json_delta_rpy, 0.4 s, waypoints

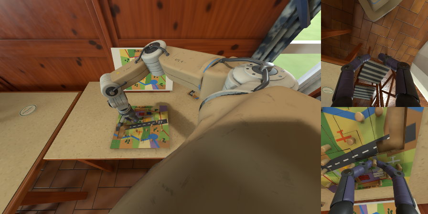R 418 -219 33, 6 -13 -99, 91 41 0, 7, tips 0 -12 145, 0 11 147. L 280 374 147, 0 0 -100, -87 49 0, 18, tips 0 17 146, 0 -17 146. Base. Head -51 52. Camera 67 -57 612, 39 -48 -79, -78 -63 0

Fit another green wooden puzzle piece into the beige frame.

{"right": {"position": {"x": -0.1, "y": -0.2, "z": -0.1}, "grip": 0.07, "thumb": {"thumb_x": 0.0, "thumb_y": -2.2, "thumb_z": 0.2}, "index": {"index_x": 0.0, "index_y": 2.2, "index_z": 0.1}}, "left": {"position": {"x": -0.1, "y": -0.1, "z": 0.0}, "thumb": {"thumb_x": 0.0, "thumb_y": -0.2, "thumb_z": 0.1}, "index": {"index_x": 0.0, "index_y": 0.1, "index_z": 0.0}}, "head": {"pan": 0.1, "tilt": 0.0}}
